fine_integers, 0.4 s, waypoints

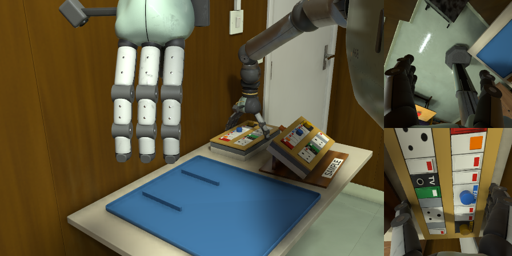R 298 -771 50, 1 1 -100, 85 -53 1, 126, tips 0 -83 140, 23 83 141, 0 83 142, -23 83 142. L 418 245 457, 0 0 -100, 0 -100 0, 126, tips 0 76 145, 23 -74 147, 0 -74 147, -23 -74 147. Base. Camera 333 641 598, 12 -93 -35, -99 -12 -2
29839,-77070,4963,27465,15247,177,12610,0,-8328,14041,2303,8250,14143,0,8259,14163,-2303,8269,14152,41785,24509,45728,-31408,-15,26,12610,0,7572,14487,2303,-7406,14655,0,-7406,14654,-2303,-7406,14654,0,0,0

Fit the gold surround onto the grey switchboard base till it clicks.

29839,-76946,3990,27442,15224,210,12610,0,-5329,15041,2303,6750,14743,0,6459,14863,-2303,6569,14852,41779,24564,45721,-31418,-14,10,12610,0,7572,14487,2303,-7406,14655,0,-7406,14655,-2303,-7406,14654,18,22,4
